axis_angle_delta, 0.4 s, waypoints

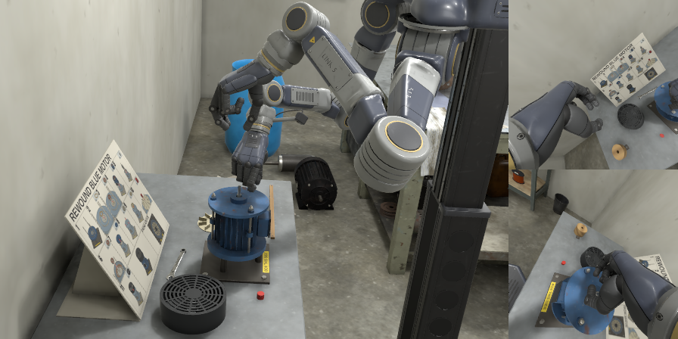R 389 11 232, 0 0 -100, 26 97 0, 9, tips 17 30 106, 18 64 108, 6 43 74, -10 40 66, -21 39 60. L 434 219 481, 3 1 -100, -99 11 -3, 26, tips 15 -27 124, 24 -67 125, 7 -67 125, -10 -40 66, -21 -39 59. Base. Camera 406 1308 898, -1 -90 -43, -100 -2 5

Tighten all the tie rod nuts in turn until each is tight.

right position: 1.0 3.9 -2.7; rotation: 0.01 -0.05 -1.00 8.2; gripper: 0.9; thumb: 0.0 0.0 0.0; index: 0.0 0.0 0.0; middle: 0.0 0.1 -0.1; little: 0.0 0.0 0.0
left position: 0.1 0.1 0.0; gripper: 2.6; index: 0.0 0.0 -0.1; middle: 0.0 0.0 0.0; ring: 0.0 0.0 0.0; little: 0.0 0.0 0.0
base: 0.0 0.0 0.0
